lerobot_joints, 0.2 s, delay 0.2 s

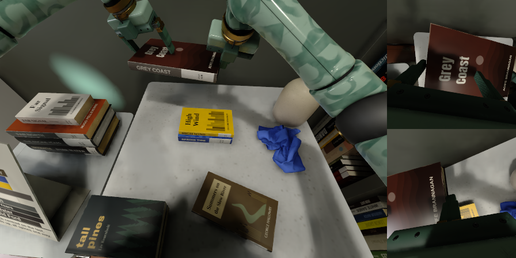R joints 96 7 -56 80 91 -124 104, 669 -10 945, 48 10 -87, -3 -99 -13, 0. L joints 113 39 -79 77 122 -96 60, 686 202 961, 31 -29 -90, -18 -95 25, 110. Torso joints 165. Base. Head 9 52. Camera 225 12 1189, 61 9 -78, 15 -99 0
{"right_j1.pos": 96.0, "right_j2.pos": 6.6, "right_j3.pos": -56.2, "right_j4.pos": 80.4, "right_j5.pos": 90.7, "right_j6.pos": -123.9, "right_j7.pos": 104.4, "right_grip.pos": 0, "left_j1.pos": 113.1, "left_j2.pos": 38.9, "left_j3.pos": -78.8, "left_j4.pos": 77.4, "left_j5.pos": 122.0, "left_j6.pos": -96.0, "left_j7.pos": 60.5, "left_grip.pos": 100, "t1.pos": 165.4, "forward.pos": 0.0, "left.pos": 0.0, "turn_left.pos": 0.0, "pan.pos": 8.6, "tilt.pos": 51.6}

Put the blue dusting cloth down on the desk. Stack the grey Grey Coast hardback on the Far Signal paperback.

{"right_j1.pos": 95.7, "right_j2.pos": 6.1, "right_j3.pos": -55.7, "right_j4.pos": 80.7, "right_j5.pos": 90.4, "right_j6.pos": -122.5, "right_j7.pos": 103.5, "right_grip.pos": 0, "left_j1.pos": 112.7, "left_j2.pos": 38.6, "left_j3.pos": -78.0, "left_j4.pos": 77.4, "left_j5.pos": 122.9, "left_j6.pos": -95.0, "left_j7.pos": 59.8, "left_grip.pos": 100, "t1.pos": 165.7, "forward.pos": 0.0, "left.pos": 1.6, "turn_left.pos": 0.3, "pan.pos": 8.6, "tilt.pos": 51.6}
